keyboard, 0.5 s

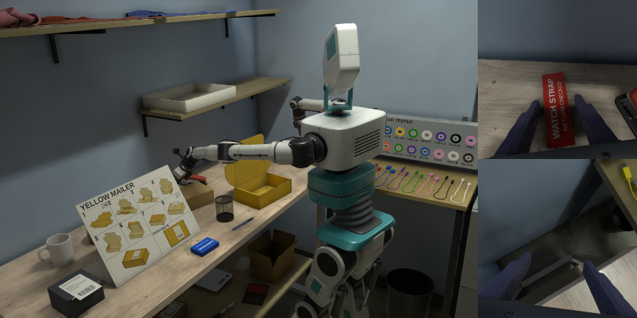R 354 770 2266, 26 96 7, 28 0 -96, 90. L -383 831 1851, -56 79 24, 39 0 92, 60. Base. Camera 850, -2 35 94, 100 5 0

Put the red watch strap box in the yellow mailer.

R> x1 L> e1 x26
